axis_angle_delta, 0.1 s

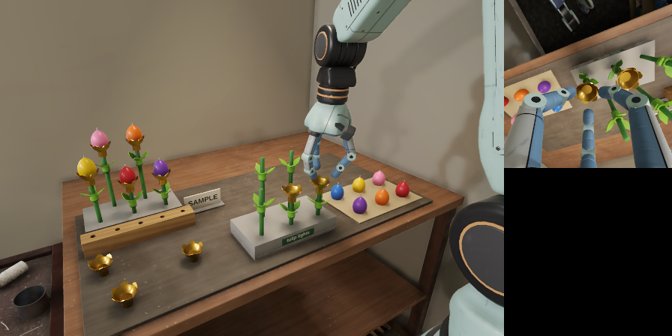R 304 -178 163, 6 1 -100, 95 30 6, 39, tips 0 -29 147, 24 13 147, -23 14 147. Base. Camera 31 407 452, 57 -71 -41, -79 -62 -2

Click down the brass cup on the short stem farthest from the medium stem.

position: 0.1 0.0 -0.2; rotation: -0.16 0.35 0.92 2.5; gripper: 5.1; thumb: 0.0 -0.5 0.0; index: 0.6 0.3 0.0; middle: -0.7 0.4 0.0
